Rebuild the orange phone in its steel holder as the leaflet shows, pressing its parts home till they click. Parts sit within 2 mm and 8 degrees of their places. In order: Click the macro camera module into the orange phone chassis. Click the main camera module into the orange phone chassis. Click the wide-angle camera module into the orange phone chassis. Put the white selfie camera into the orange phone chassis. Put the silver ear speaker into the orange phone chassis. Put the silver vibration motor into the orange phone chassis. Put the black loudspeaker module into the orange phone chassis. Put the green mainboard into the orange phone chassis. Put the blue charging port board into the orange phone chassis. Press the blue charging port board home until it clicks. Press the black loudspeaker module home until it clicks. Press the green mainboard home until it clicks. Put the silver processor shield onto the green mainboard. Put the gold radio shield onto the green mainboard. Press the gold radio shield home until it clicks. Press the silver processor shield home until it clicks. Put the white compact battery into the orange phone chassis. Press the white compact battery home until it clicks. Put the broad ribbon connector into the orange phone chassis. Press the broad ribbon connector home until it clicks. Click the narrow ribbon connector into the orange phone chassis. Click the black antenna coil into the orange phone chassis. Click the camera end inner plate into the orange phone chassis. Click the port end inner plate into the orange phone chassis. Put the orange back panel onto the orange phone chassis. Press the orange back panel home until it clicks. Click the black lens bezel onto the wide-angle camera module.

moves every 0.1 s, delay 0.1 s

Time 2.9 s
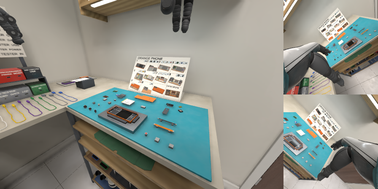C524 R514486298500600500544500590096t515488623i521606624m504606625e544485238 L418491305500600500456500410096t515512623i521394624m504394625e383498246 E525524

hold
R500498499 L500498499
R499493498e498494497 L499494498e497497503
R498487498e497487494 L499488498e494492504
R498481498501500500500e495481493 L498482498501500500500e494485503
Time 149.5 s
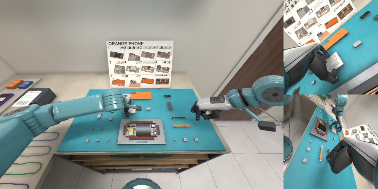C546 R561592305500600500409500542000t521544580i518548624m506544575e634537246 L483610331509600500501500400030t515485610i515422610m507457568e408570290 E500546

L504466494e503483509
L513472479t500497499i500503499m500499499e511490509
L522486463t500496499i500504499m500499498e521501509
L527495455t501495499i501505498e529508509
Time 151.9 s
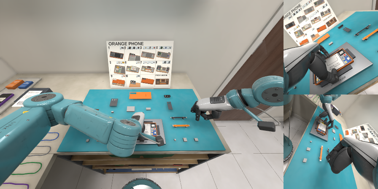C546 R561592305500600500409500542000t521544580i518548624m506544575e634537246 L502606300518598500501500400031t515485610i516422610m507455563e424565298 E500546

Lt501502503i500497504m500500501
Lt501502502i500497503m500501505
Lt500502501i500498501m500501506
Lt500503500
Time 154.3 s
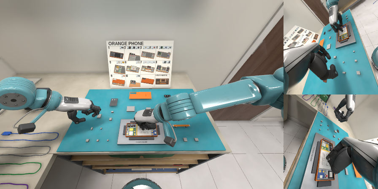C546 R502604300499600501409499542000t521544580i518546624m506544575e596540295 L441591305501600499412501453013t517473606i517433608m507457574e366540246 E500546

R502510499i499503501 L494500500
Ri499503501
R503508499
R503503499i499505502
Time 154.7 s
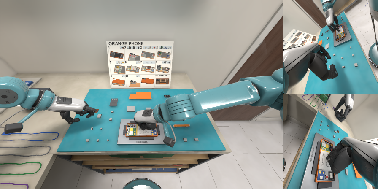C546 R501604300498600501409498542000t521543580i518544623m506544575e596541295 L439591304501600500410501457013t517473606i517433608m507457574e366540245 E500546

R503497499i499506502
R502491500
R501487500
R500491500i500501500
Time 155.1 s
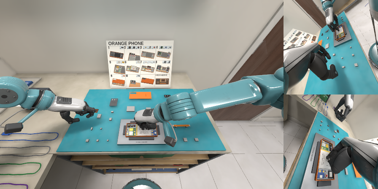C546 R502602300499600500409499542000t521544580i517548625m506544575e596538295 L439591304500600500410500457013t517473606i517433608m507457574e366540245 E500546

Ri500499500
hold
hold
hold
hold
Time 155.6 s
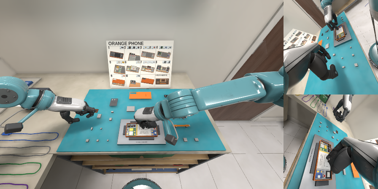C546 R502600300500600500409500542000t521544580i517548624m506544575e596538295 L439591304500600500410500457013t517473606i517433608m507457574e366540245 E500546

R500499500
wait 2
R500500501
hold
Ri500501500
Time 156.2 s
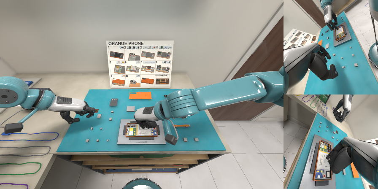C546 R502600300500600500409500542000t521544580i517548624m506544575e596537295 L439591304500600500410500457013t517473606i517433608m507457574e366540245 E500546

Rt500501508i499509503
Rt498492529i497528504
Rt496468543i498546502
Rt495449535i499548497
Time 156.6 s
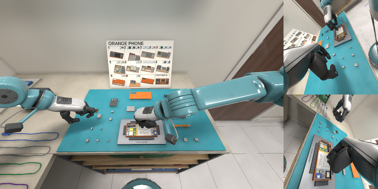C546 R502600300500600500409500542000t520544589i516557627m506544575e596537295 L439591304500600500410500457013t517473606i517433608m507457574e366540245 E500546

Rt497453517i501534495
Rt498469501
hold
Ri500501500
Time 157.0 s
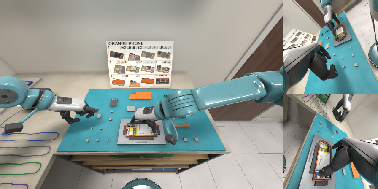C546 R502600300500600500409500542068t515491624i516605624m506544575e596537295 L439591304500600500410500457013t517473606i517433608m507457574e366540245 E500546

R501498500t500505501i500497501 L502500500500499500500t501498500i500503500
R503487500500501500500t500512501i499492502e503488498 L514501500500496500500i500502499
R508476501500503500500t500513501i499488501e508480494 L528502501499492500500t501491497i501508497m500500498e505499521
R525477504500505500500t500511498i500489500 L540502501499488500500t500498500i500501500m499500500
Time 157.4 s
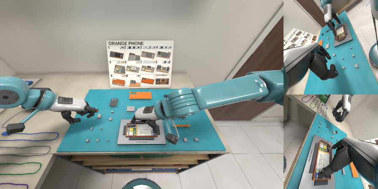C546 R503598300500600500409500542063t515494625i516601625m506544575e597535294 L441591304501600500411500455011t518472606i517435607m507457574e366540247 E500546

R544484507500506500500t500509493i500493499 L548502501499485499500t500494498i501506498m500500498
R554490508499506500500t500511486i500492491 L552503501499484499500t500503502i500499502m500500501
R555492509499505500500t500510484i500489483 L552502502499483499500t500499500i500503500m500499500
R554493509500505499500t501509488i501489483 L552502502500483499500t500503502i500498502m500500501
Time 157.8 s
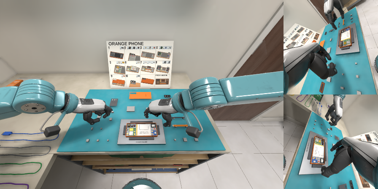C546 R518591303499600500413499550042t516509619i515588624m506544575e611531283 L460593305501600498421500438003t518466605i518439606m506457573e373542264 E500546

R554493509500506499500t501512493i501491489e535500452 L552502501500484499500e546509555
R555494509500506500500t501510498i501490497e530502451 L552503501499484498500i500498501m500500501e551509550
R555494509500506500500t501505499i501493499 L551503502499483498500e558510545
R555494504499506499500t500501500i500495500 L552503501499483499500e563511540
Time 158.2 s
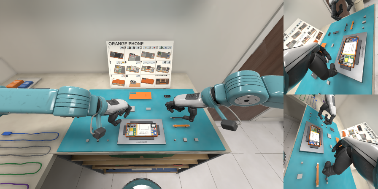C546 R541588306499600500418499557022t517522606i516574608m506544575e627532262 L482594305503600497438500421007t518469607i518438608m506457574e391546287 E500546

R554493498499506499500i501496500 L552502501500484499500e567509533
R550494486500506499500 L552502501500484499500e567508525
R546495473500506499500t500503500i500498500 L551503501500484499500e567508517
R542495465500506500500t500501500i500498500 L552503501500484498500e566507510
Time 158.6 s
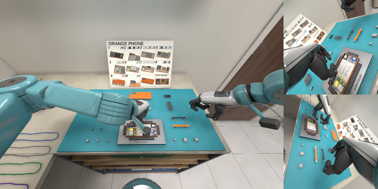C546 R564585305499600500423500564017t517523607i517568608m506544574e635537240 L504595306505600497459499409007t518469607i518437608m506457574e419550301 E500546

R541495463500506500500t501505498i501494498m500500498 L552503501500484498500
R541495463499506499500t501500500i500499500m501500500 L550504501500485499500
R541495463499505499500t501504499i501496499m500500499 L547507500500485499500
R540495463499505499500t500500501i499503501m500500501e480522446 L536516500501486499500
